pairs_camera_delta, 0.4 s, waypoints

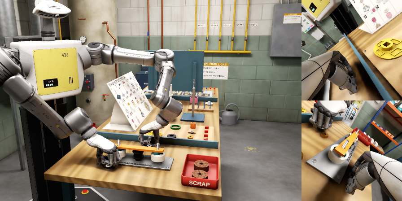R -173 271 1071, 1 97 26, 97 5 -23, 8, tips 17 33 122, 18 69 123, 7 47 80, -11 44 71. L -6 220 1249, 1 96 26, 97 6 -23, 9, tips 17 -33 122, 18 -69 123, 7 -47 81, -11 -43 71. Base. Camera 1324, -1 -96 -26

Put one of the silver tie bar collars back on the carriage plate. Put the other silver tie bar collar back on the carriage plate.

R: position x=-1 y=+1 z=+1 rotation rx=+0.0 ry=-0.1 rz=+0.1 grip=-8 thumb thumb_x=+0 thumb_y=+8 thumb_z=-3 index index_x=+1 index_y=-7 index_z=-3 middle middle_x=+0 middle_y=+0 middle_z=-5 ring ring_x=+0 ring_y=+0 ring_z=-3 | L: position x=+1 y=+2 z=+0 rotation rx=-0.1 ry=+0.0 rz=-0.1 grip=-9 thumb thumb_x=+0 thumb_y=-7 thumb_z=-2 index index_x=+1 index_y=+7 index_z=-2 middle middle_x=+0 middle_y=+0 middle_z=-4 ring ring_x=+0 ring_y=+0 ring_z=-3 | base forward=+0 left=+0 turn_left=+0.0
